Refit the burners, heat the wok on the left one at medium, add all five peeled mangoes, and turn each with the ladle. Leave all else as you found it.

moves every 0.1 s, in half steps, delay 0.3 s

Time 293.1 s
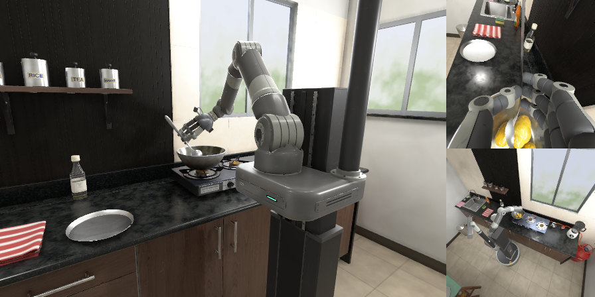C512 R446554564423561481463482591000t500491673i530510676m500510676r470510676e518460496

hold
R500498498
R500500498500500498500
R500500500
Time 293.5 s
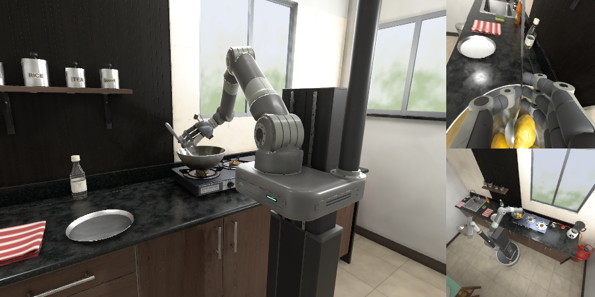C512 R446562564422560481463482591000t500491673i530510676m500510676r470510676e514463497

hold
R500500512
R499500528502500500500e480518507
R505500522516500504500e474504493
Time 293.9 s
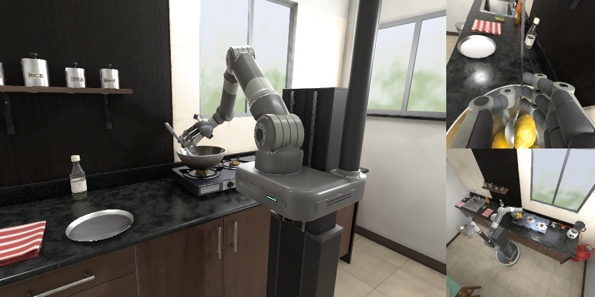C512 R446561564423561481463482591000t500491673i530510676m500510676r470510676e514463497

R514504500532500513500e485480476
R524504487541500519500e495470472
R526506487543500519500e503476478
R522516493544500517500e504488488
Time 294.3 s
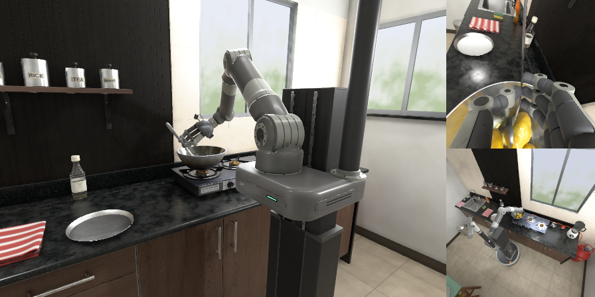C512 R446562568422560483463477590000t500491673i530510676m500510676r470509676e510465497

R520522493544500517500e502500500
R518526492543500519500t500517492i500487494m500486493r500492496e494514512
R514530494545498519500e483528520
R504520502536498515500r500494497e486526518
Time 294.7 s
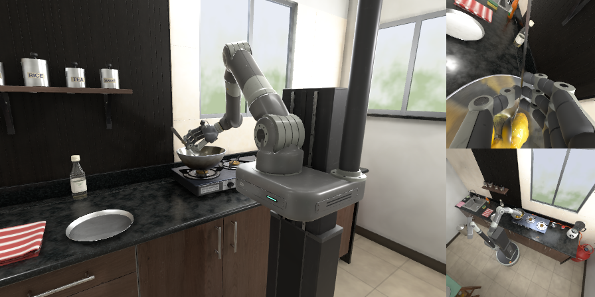C512 R451564566414551502469445578000t500491673i530511676m500510676r470508676e510460493

R496502508522500509500
R494480518506500502500
R489464524490500496500
R487456528480500491500
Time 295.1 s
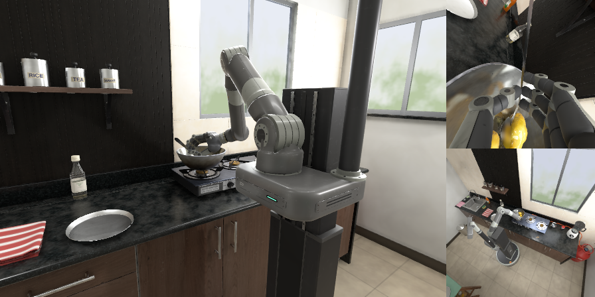C512 R454569565409538514477422559000t500490673i530511676m500510676r470507675e508465496

R487454528478500489500i500485493r500496498
R483448534472498487500
R481444539464498483500t500520490i500483493m500485493r500496499
R479448547461500481500
